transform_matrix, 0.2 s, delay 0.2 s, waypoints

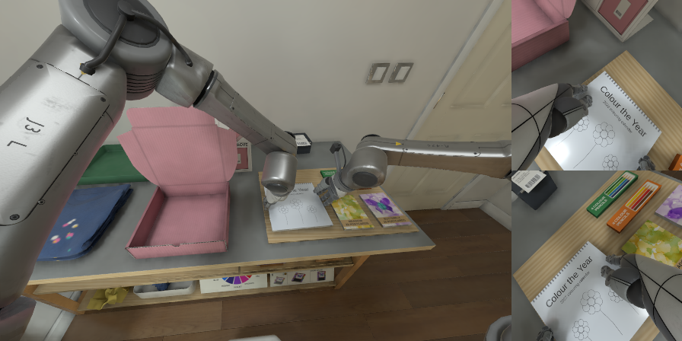R 535 -214 88, 19 76 -63, 40 -64 -65, 38, tips 30 104 101, 29 152 109, 5 166 110, -20 157 105. L 536 -171 90, 22 -75 -62, -37 -66 66, 38, tips 30 -104 101, 28 -152 109, 5 -166 109, -19 -157 105. Base. Head -5 39. Camera 141 -10 537, 77 -6 -63, -8 -100 0
right matrix: 0.898 0.396 0.192 0.535 0.122 -0.644 0.755 -0.214 0.423 -0.654 -0.627 0.088; gripper: 0.038; thumb: 0.030 0.104 0.101; index: 0.029 0.152 0.109; middle: 0.005 0.166 0.110; ring: -0.020 0.157 0.105
left matrix: 0.901 -0.373 0.222 0.536 -0.087 -0.657 -0.749 -0.171 0.425 0.655 -0.625 0.090; gripper: 0.038; thumb: 0.030 -0.104 0.101; index: 0.028 -0.152 0.109; middle: 0.005 -0.166 0.109; ring: -0.019 -0.157 0.105
base: 0.000 0.000 0.000
head: -0.081 0.683

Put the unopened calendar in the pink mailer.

right matrix: 0.899 0.392 0.195 0.531 0.117 -0.643 0.757 -0.204 0.422 -0.658 -0.624 0.108; index: 0.029 0.155 0.105; ring: -0.019 0.156 0.105
left matrix: 0.901 -0.377 0.215 0.535 -0.093 -0.651 -0.753 -0.176 0.424 0.659 -0.622 0.105; index: 0.029 -0.155 0.105; middle: 0.005 -0.165 0.110; ring: -0.019 -0.156 0.105
base: 0.000 0.000 -0.001
head: -0.090 0.694
